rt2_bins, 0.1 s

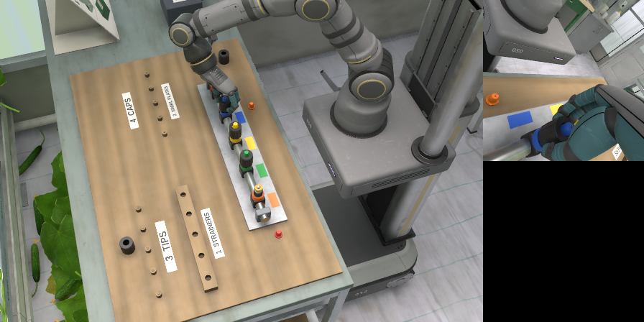R 392 -97 92, 0 0 -100, -52 85 0, 26, tips 12 18 105, 20 56 106, 5 56 106. Base. Camera 626 767 1135, -17 -54 -82, -95 30 0

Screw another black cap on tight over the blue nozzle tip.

0 129 128 128 128 128 84 229 129 136 125 127 124 127 128 125 127 128 128 128
